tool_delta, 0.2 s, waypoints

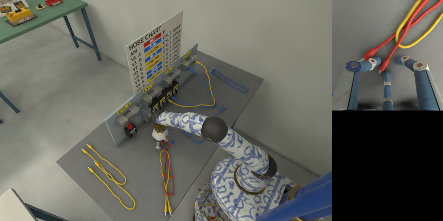R -34 1028 559, 0 100 0, -96 0 -27, 35, tips 0 -26 146, 23 13 146, -22 13 146. Base. Camera 1042, 0 79 61, 100 0 0

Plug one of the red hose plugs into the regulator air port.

R500499505500500499486t500507498i491495497m508495497 B500500500
